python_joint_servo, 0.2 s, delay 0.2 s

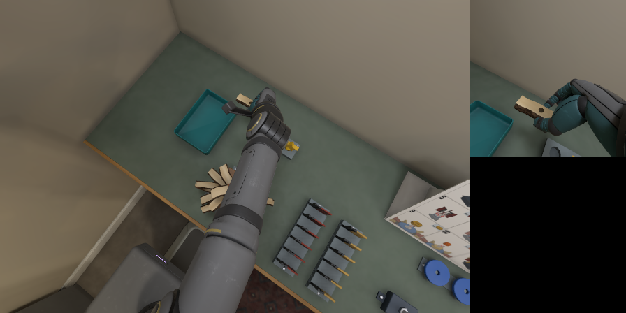R joints 8 42 21 76 11 23 4, 653 150 199, 1 42 -91, 100 -2 0, 9, tips 13 24 104, 13 54 105, 6 38 53. Torso joints 573. Base. Camera 405 38 729, 19 13 -97, 57 -82 0
arm.servo_j([0.140, 0.736, 0.359, 1.329, 0.184, 0.407, 0.072])
arm.gripper.move(0.009)
arm.move_thumb(0.013, 0.024, 0.104)
arm.move_index(0.013, 0.054, 0.105)
arm.move_middle(0.006, 0.038, 0.053)
torso.move(0.573)
base.move(0.000, 0.000, 0.000)

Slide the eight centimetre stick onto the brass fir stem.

arm.servo_j([0.135, 0.737, 0.356, 1.327, 0.182, 0.407, 0.076])
arm.gripper.move(0.000)
arm.move_thumb(0.014, 0.031, 0.102)
arm.move_index(0.014, 0.047, 0.103)
base.move(-0.010, -0.023, 0.000)
